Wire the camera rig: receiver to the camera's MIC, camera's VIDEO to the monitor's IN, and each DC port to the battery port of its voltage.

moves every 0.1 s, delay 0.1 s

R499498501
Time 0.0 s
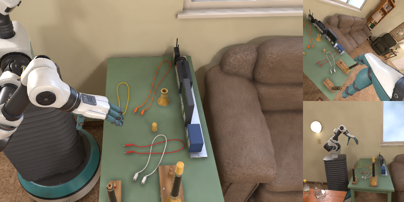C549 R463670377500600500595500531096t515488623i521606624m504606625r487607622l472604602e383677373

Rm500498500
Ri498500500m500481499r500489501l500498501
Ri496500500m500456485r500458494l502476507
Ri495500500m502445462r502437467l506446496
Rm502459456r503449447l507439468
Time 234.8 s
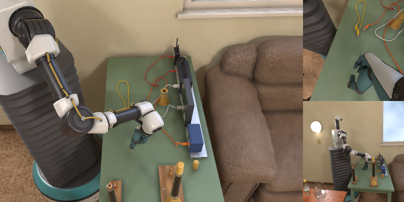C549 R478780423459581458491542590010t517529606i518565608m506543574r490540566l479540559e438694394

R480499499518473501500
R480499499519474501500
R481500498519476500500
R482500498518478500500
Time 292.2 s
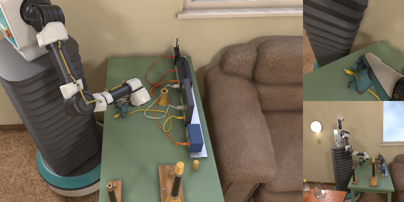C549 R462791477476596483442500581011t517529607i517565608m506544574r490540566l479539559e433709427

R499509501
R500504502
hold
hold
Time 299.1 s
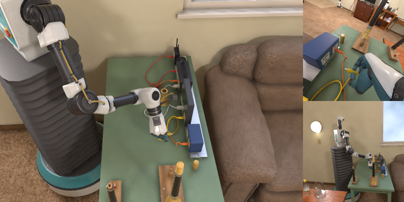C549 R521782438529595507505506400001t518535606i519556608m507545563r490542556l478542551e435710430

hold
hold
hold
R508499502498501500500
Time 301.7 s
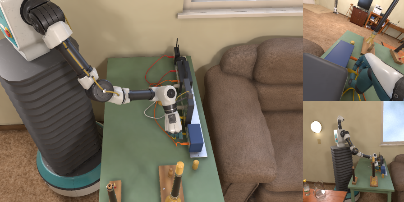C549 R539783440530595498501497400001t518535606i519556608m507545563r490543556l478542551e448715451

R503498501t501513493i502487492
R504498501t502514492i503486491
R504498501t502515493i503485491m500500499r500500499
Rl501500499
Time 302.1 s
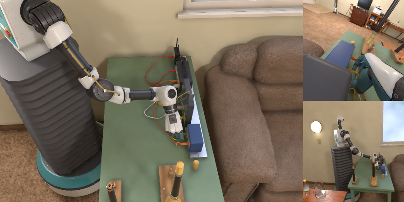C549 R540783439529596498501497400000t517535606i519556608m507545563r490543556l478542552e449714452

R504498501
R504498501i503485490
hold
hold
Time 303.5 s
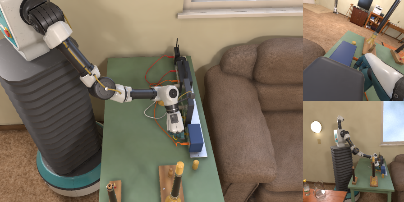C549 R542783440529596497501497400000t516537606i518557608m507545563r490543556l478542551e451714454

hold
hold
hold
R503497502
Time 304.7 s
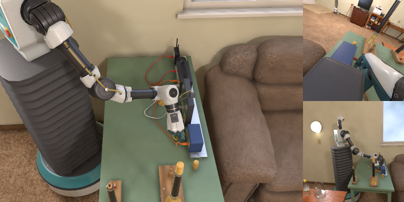C549 R542783441530595498501497400014t517527607i517568607m507543568r490542559l478540554e450714453

Rt501500499i500499500m500500506r500499504l500499503
Ri500498501m500501504r499501504l500500502
Rm500501503r500500502l500500502
Rr500500502
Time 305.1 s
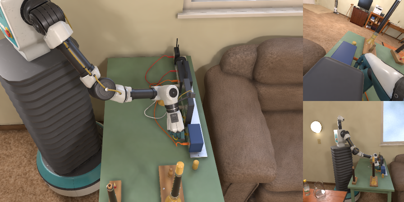C549 R542783440530595498501497400013t517528606i517567608m507543574r490541565l478539558e450714453

hold
Rr500499501l501500502
Rr500499501
Rr500499501
R499498500
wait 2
R499497500
hold
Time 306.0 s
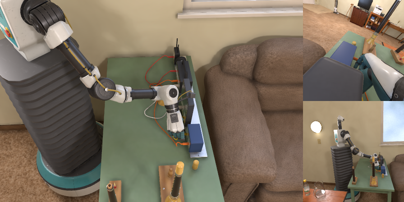C549 R542782440530595498501497400013t517528606i517567608m507543574r490540566l479539560e450714453

hold
R493490500500500496500
R486481500500500493500
R478478499501500490500
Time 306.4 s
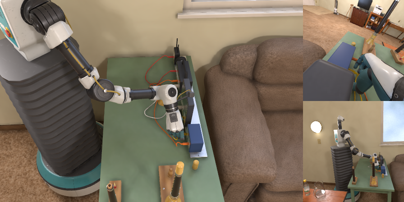C549 R540779440534594497501497400013t517528606i517567608m507543574r490540566l479539560e446714447

R475481500501500489500t499494500i499506499
R476487500501500491500t499492500i499507499
R483492500500500494500
R492496501500500497500
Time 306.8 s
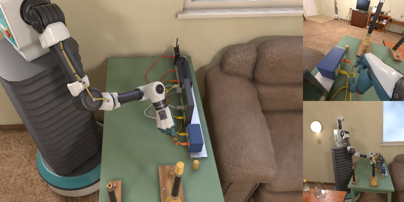C549 R531773440546589498501498400023t516520606i516573607m507543574r490540566l479539560e438712435

hold
R500498501
hold
hold
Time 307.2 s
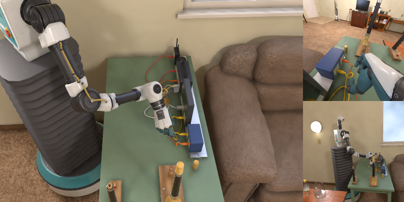C549 R531773440546589498501498400024t516520606i516574607m507543574r490540566l479539560e437712434

B498499501
B492494503
B483488506
B476483508
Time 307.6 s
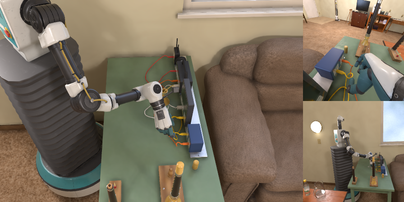C549 R531773437546589499502498400024t516520606i516574607m507543574r490540566l479539560e437712430

B472481510
B471480510
B473481509
B478485507
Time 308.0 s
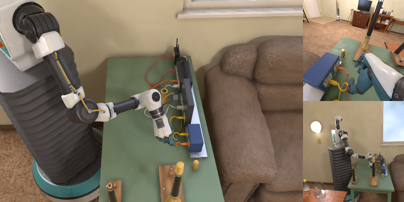C549 R529773426546589500504498400024t516520606i516574607m507543574r490540566l479539560e436712418

B486490505
hold
hold
hold
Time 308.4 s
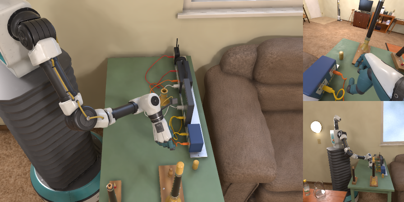C549 R530773425546589501505498400024t516520606i516574607m507543574r490540566l479539560e436712414

hold
hold
hold
hold
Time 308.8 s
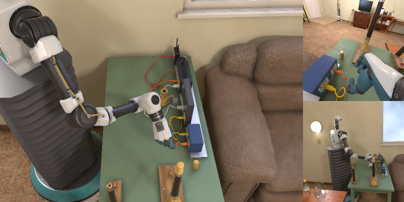C549 R529773424546589501505498400024t516520606i516574607m507543574r490540566l479539560e436712414

hold
hold
R504498495499496502500
R510499488499490504500
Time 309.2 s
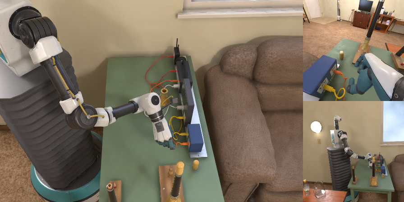C549 R531773423545589502509497400024t516520606i516574607m507543574r490540566l479539560e436711413

R517499478498484506500
R521499472497479508500
R524499468496476509500
R525499468496475510500
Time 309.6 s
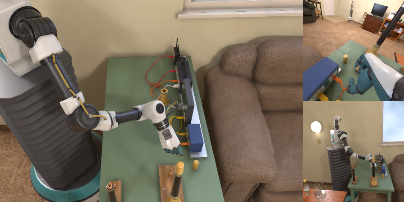C549 R539774411532594510538496408024t516520606i516574607m507543574r490540566l479539560e441702405

R524498470497477509500
R521497474497480508500
R517498478497483506500
R514498483498486505500
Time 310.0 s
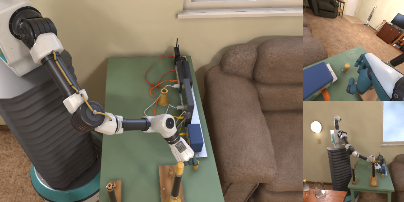C549 R546774402520597513560498420024t516520606i516574607m507543574r490540566l479539560e447696403

R510498488499490504500
R506498492499493502500
R503497496499496501500
hold
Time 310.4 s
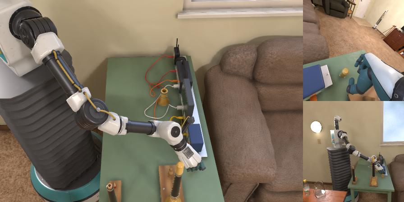C549 R549774398515598514569500427024t516520606i516574607m507543574r490540566l479539560e449695404

hold
hold
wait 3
R499498502
hold
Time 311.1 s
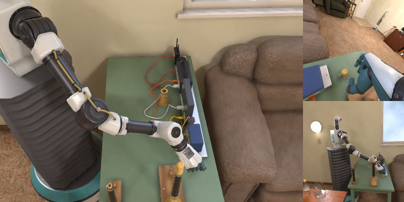C549 R550774398515598514569500427024t516520606i516574607m507543574r490540566l479539560e449695405

hold
hold
R506504507
R512511512
R510519513
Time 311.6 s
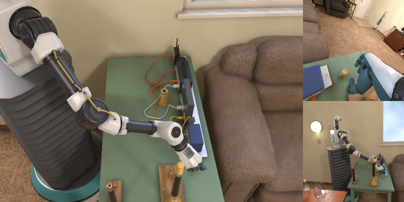C549 R551776399515598514569500427024t516520606i516574607m507543574r490540566l479539560e451699411

R504521507
R500519503499500500500
R499513502
R498506501
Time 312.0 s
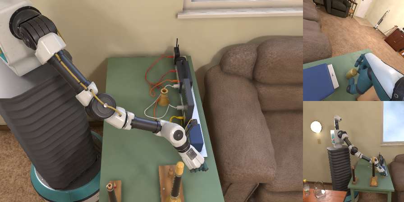C549 R554784402514598513569500427024t516520606i516574607m507543574r490540566l479539560e455704423

hold
hold
hold
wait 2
R497496501
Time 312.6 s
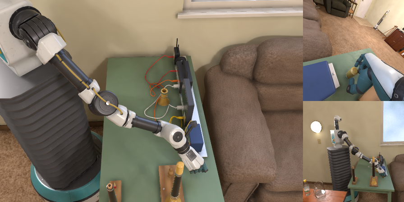C549 R554786402514598513569500427024t516520606i516574607m507543574r490540566l479539560e456705425

hold
hold
hold
Rt501504500i501495500
hold
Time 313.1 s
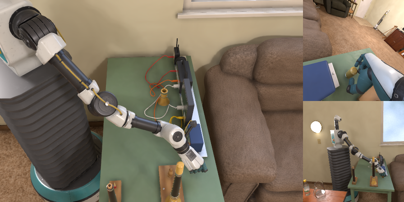C549 R554786401514598513569500427021t517521606i517571607m507543574r490540566l479539560e455705424

hold
Rt500503500i500496500
Ri500496500
Rt500502500i500496500
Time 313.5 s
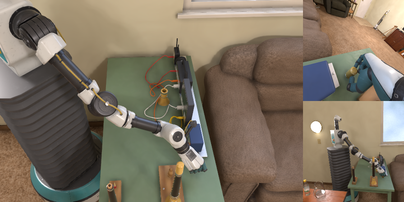C549 R554785401514598513569500427015t517525606i517566607m507543574r490540566l479539560e455705424

Rt500503500i500496500
Rt501503500i501496500
Rt501504500i501496500
Rt500504500i500496500
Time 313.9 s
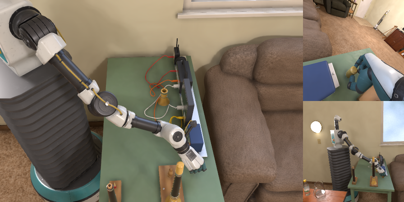C549 R554785401514598513569500427010t518528606i518562607m507543574r490540566l479539560e455705424

Rt499500500i500499500
Rt500502498i500497498m500500498r500500498l500500498
R497498501t500503498i501496498m500500497r500500497
Rt501505498i501495498m500500497l501500497
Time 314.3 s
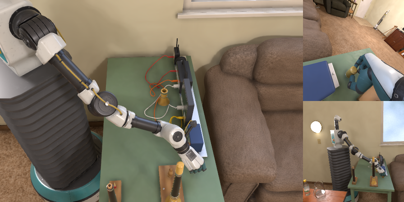C549 R553785401514598513569500427009t518529606i518563608m507544571r490540564l479539558e455705424

Rm500500497r500500497
Rm500500497r500500497l501500498
Rm500500497r500500497l500500498
Rm500500497r500500497l500500498
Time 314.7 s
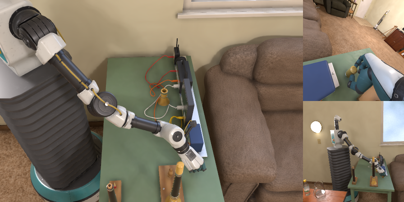C549 R553785401515598513569500427009t518530607i518563608m507544568r490540561l479539555e455705423

Rm500500497l500500498
Rm500500497r500501497l500501498
R499492501
R499481501t499504498m500501498l500501498
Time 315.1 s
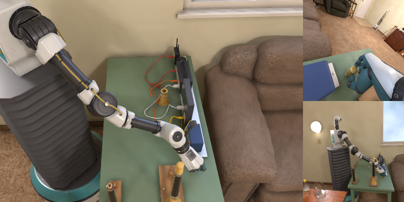C549 R553785401514598513569500427009t518530607i518563608m507544565r491541558l479540553e455704423

R496471502
R489467506i501493497m500501498r499501499l500501499
R482469510
R471478517
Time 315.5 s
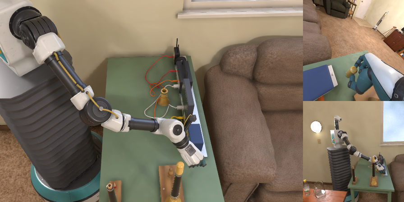C549 R549772404515598513569499427009t517530607i518563608m507545562r490542556l478541551e449697406

R460489523r500502499
R454497527
R454498529
R457498532
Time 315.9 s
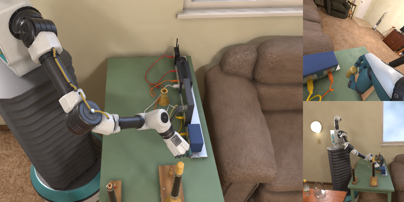C549 R531771415515598513569499427009t517530607i518563608m507545562r490543556l478542551e444686393

R460498535501500501500
R463499538
R465499539
R469498542
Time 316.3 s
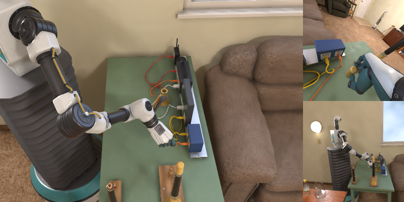C549 R516771430514598513568500427009t517530607i518563608m507545562r490543556l478542551e437690392

R474498542500500500500
R479499542
R484501539
R489506534
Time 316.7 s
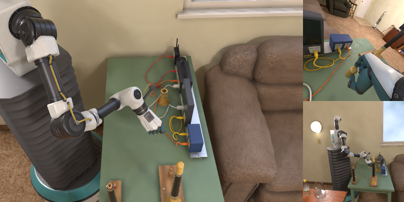C549 R508772446514598514568500427009t517530607i518563608m507545562r490543556l478542551e426707402

R492513527
R495519517
R498522508
R499521502
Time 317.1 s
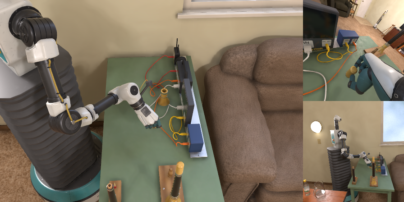C549 R506780452514598513568500427009t517530607i518563608m507545562r490543556l478542551e419718414

R499517500
R500512500
R500509501
R500505502
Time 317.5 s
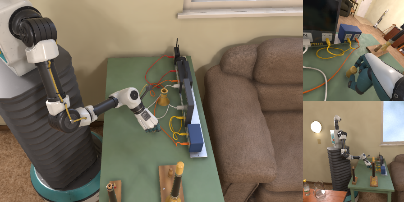C549 R506785452514598514568500427009t517530607i518563608m507545562r490543556l478542551e418720417

hold
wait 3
Rt500503498i501495497
Rt500501499i500498499
Rt500499500i500501500
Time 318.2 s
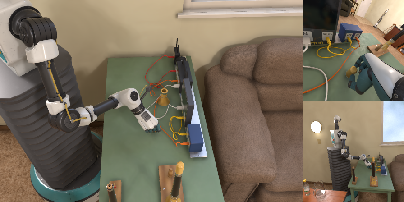C549 R506785452514598514568500427009t517530607i518563608m507545562r490543556l478542551e418720417

Rt500497500i500503500
Rt499494502i499505500
Rt499489500i499511500m500499505r500499502l500499503
Rt499492500i499509500m500498507r500498506
